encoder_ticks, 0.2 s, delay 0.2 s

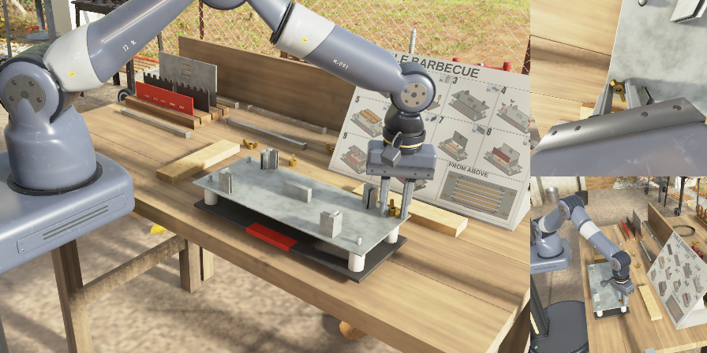R joints 55 64 50 0 66 95, 409 -500 82, 0 0 -100, -51 86 0, 25. Torso joints 532. Base. Camera -414 -871 582, 69 56 -45, 63 -77 2
2674,2780,2618,2044,2794,3124,25,532,0,0,2048

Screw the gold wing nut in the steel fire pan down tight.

2674,2763,2611,2044,2817,3122,25,533,0,0,2048
